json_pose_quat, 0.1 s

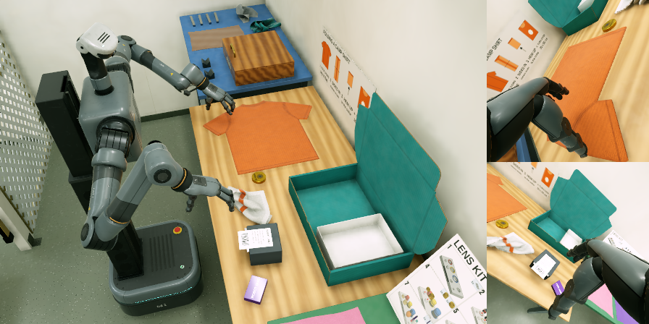R 328 -510 328, 0 0 -100, 100 0 0, 96, tips 17 -13 122, 29 106 123, 6 107 125, -18 107 121. L 474 257 101, 10 12 -99, -85 52 -2, 96, tips 17 13 122, 29 -106 123, 6 -107 125, -18 -107 121. Base. Camera 311 -1286 1214, 12 72 -69, 97 -22 -6
{"right": {"position": [0.328, -0.510, 0.328], "rotation": [0.000, -0.707, -0.707, 0.000], "gripper": 0.096, "thumb": [0.017, -0.013, 0.122], "index": [0.029, 0.106, 0.123], "middle": [0.006, 0.107, 0.125], "ring": [-0.018, 0.107, 0.121]}, "left": {"position": [0.474, 0.257, 0.101], "rotation": [0.073, -0.489, 0.869, 0.028], "gripper": 0.096, "thumb": [0.017, 0.013, 0.122], "index": [0.029, -0.106, 0.123], "middle": [0.006, -0.107, 0.125], "ring": [-0.018, -0.107, 0.121]}, "base": [0.000, 0.000, 0.000]}

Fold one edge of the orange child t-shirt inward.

{"left": {"position": [0.450, 0.266, 0.091], "rotation": [0.010, -0.556, 0.830, 0.042]}}
